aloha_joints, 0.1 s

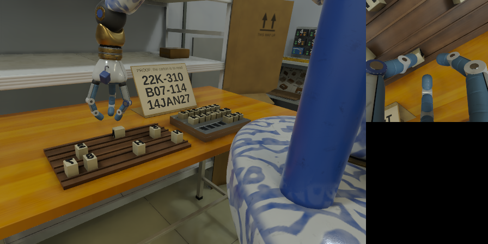R joints -48 51 12 79 -7 49 -7, 358 474 85, -5 6 -100, 38 92 3, 34, tips 0 -25 146, 22 12 147, -22 13 146. Torso joints 519. Base. Camera -266 293 315, 93 -3 -37, -2 -100 5
[-0.841, 0.894, 0.216, 1.385, -0.124, 0.857, -0.125, 0.24, 0.000, -0.025, 0.146, 0.022, 0.012, 0.147, -0.022, 0.013, 0.146, 0.519, 0.000, 0.000, 0.000]

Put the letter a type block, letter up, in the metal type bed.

[-0.991, 0.937, 0.109, 1.299, -0.220, 0.959, 0.007, 0.24, 0.000, -0.025, 0.146, 0.022, 0.012, 0.146, -0.021, 0.013, 0.146, 0.519, 0.000, 0.000, 0.000]
